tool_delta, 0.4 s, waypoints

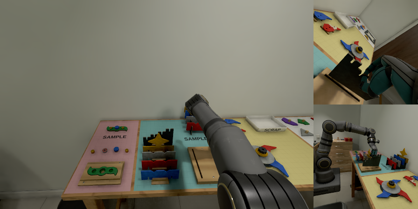R 262 417 407, 10 99 -7, 99 -11 -6, 0, tips 14 33 90, 16 46 92, 5 37 53. Base. Camera 529, 0 50 87, 100 0 0

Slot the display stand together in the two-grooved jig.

R502499504499502502500t502516490i503485490m500500500 B500500500
